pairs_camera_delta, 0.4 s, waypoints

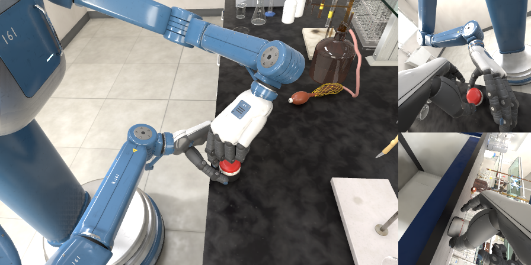R 97 90 814, 84 54 -2, 44 -67 60, 118, tips 30 7 178, 37 124 183, 5 169 175, -19 167 168, -43 153 142. L 85 56 748, 6 69 72, 81 -46 37, 51, tips 21 -17 177, 21 -116 178, 9 -62 105, -14 -57 94, -31 -55 84. Camera 694, -6 -69 -73

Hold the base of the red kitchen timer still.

R: rotation rx=+0.2 ry=+0.1 rz=+0.4 grip=-20 thumb thumb_x=+2 thumb_y=+11 thumb_z=-2 index index_x=-3 index_y=-22 index_z=+1 middle middle_x=+0 middle_y=+0 middle_z=+0 ring ring_x=+0 ring_y=+0 ring_z=+0 little little_x=-1 little_y=+2 little_z=-2 | L: position x=+1 y=+0 z=+0 rotation rx=+0.4 ry=-0.1 rz=-0.3 thumb thumb_x=+0 thumb_y=+0 thumb_z=+0 index index_x=+0 index_y=-1 index_z=+0 middle middle_x=+0 middle_y=+0 middle_z=+0 ring ring_x=+0 ring_y=+0 ring_z=+0 little little_x=+1 little_y=+0 little_z=+0
